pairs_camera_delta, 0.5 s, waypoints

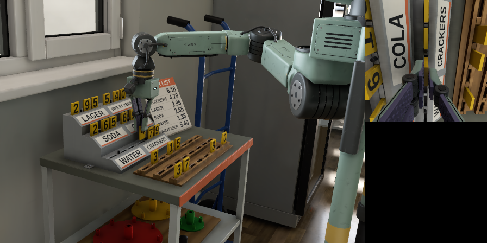R -125 11 1328, -5 96 28, 89 17 -43, 5. Base. Camera 485, 5 -96 -28

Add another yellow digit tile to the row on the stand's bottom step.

position x=-1 y=+22 z=+7 grip=+10
